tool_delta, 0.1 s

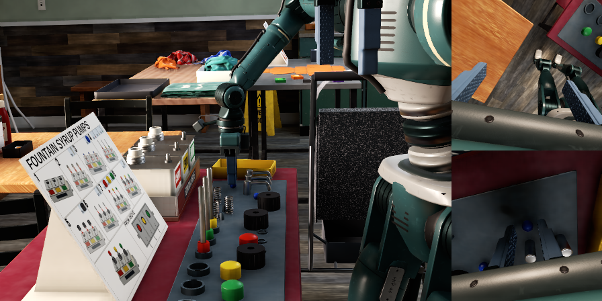R 2 470 1704, 0 100 0, 8 0 100, 31. L 141 89 843, 0 100 0, -26 0 96, 110. Base. Camera 499, -1 23 97, 100 3 0

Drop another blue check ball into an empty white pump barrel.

R500500511500500500469 L500500500 B500500500
